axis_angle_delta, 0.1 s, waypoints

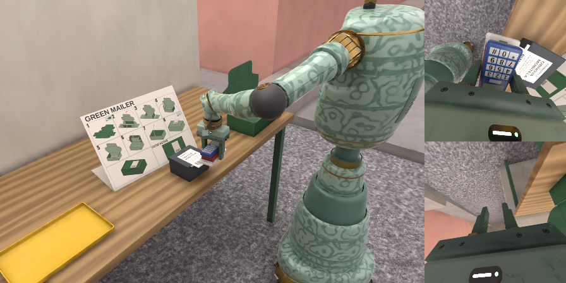R 365 -397 118, 66 1 -75, -2 100 -1, 30. L 364 454 120, 1 0 -100, 99 16 1, 57. Base. Camera -232 1201 764, 53 -66 -53, -79 -61 -2

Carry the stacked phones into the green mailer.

right position: 0.0 0.0 0.0; rotation: -0.39 0.89 -0.24 0.5
left position: 0.0 0.0 0.0; rotation: 0.32 0.41 -0.85 0.5; gripper: 4.8
base: -0.5 -1.8 0.0
